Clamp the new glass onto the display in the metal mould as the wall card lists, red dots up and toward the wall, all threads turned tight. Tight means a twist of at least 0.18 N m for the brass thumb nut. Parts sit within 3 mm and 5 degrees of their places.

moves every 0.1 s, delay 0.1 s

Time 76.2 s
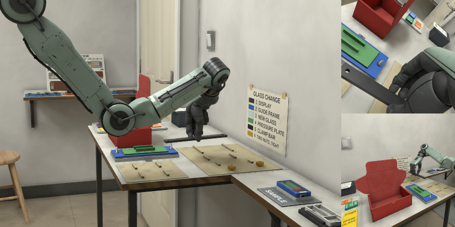C511 R519598634501600500471500596018t519537648i531574650m509575649r487551567e459575580

R454502514
R454503514
R454503514
R454504514
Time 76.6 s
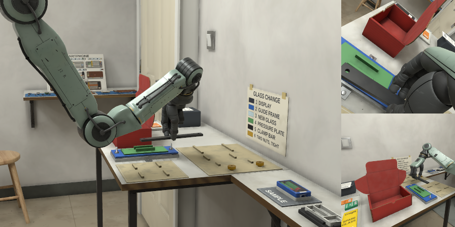C511 R499599641501600500471501596018t519537648i531574650m509575649r487551567e445583580

R456506514
R463508511
R471510508
R482511505t504524492m499488496r499501500
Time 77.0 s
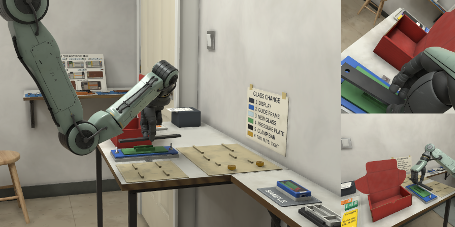C511 R482603646501600500471501596018t519537648i531574650m509575649r487551567e433588578

R491509503
R497505501
hold
R500500500
